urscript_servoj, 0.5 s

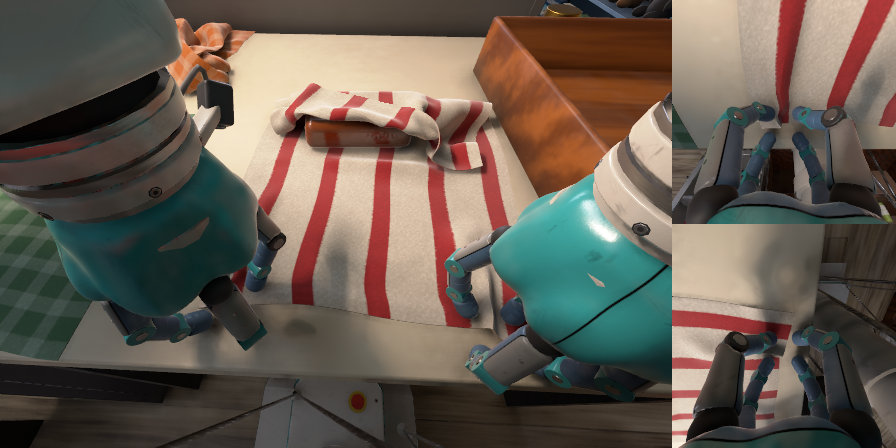R joints 56 33 -80 138 61 -96 -23, 201 -111 14, -5 0 -100, -71 71 3, 27, tips 0 -19 123, 21 0 123, 0 21 123, -24 0 123. L joints 72 31 -91 133 -113 82 73, 216 89 13, -5 0 -100, 71 -70 -3, 30, tips 0 21 123, 22 0 123, 0 -22 123, -22 0 123. Torso joints 477. Base. Head 3 54. Camera 149 4 210, 58 3 -81, 5 -100 0
servoj([0.9767, 0.5823, -1.4016, 2.4020, 1.0680, -1.6824, -0.3987]) # right
rq_move(200) # right
set_thumb([0.000, -0.019, 0.123]) # right
set_index([0.021, 0.000, 0.123]) # right
set_middle([0.000, 0.021, 0.123]) # right
set_ring([-0.024, 0.000, 0.123]) # right
servoj([1.2568, 0.5425, -1.5937, 2.3196, -1.9749, 1.4264, 1.2811]) # left
rq_move(195) # left
set_thumb([0.000, 0.021, 0.123]) # left
set_index([0.022, 0.000, 0.123]) # left
set_middle([0.000, -0.022, 0.123]) # left
set_ring([-0.022, 0.000, 0.123]) # left
set_torso([0.477])
set_base([0.000, 0.000, 0.0000])
set_head([0.0514, 0.9511])

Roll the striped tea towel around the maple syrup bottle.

servoj([0.9743, 0.5708, -1.4074, 2.3872, 1.0678, -1.6808, -0.3999]) # right
rq_move(239) # right
set_thumb([0.000, -0.009, 0.123]) # right
set_index([0.012, 0.000, 0.122]) # right
set_middle([0.000, 0.011, 0.123]) # right
set_ring([-0.018, 0.000, 0.123]) # right
servoj([1.2535, 0.5282, -1.5974, 2.3056, -1.9704, 1.4280, 1.2812]) # left
rq_move(211) # left
set_index([0.014, 0.000, 0.123]) # left
set_middle([0.000, -0.015, 0.123]) # left
set_ring([-0.015, 0.000, 0.123]) # left
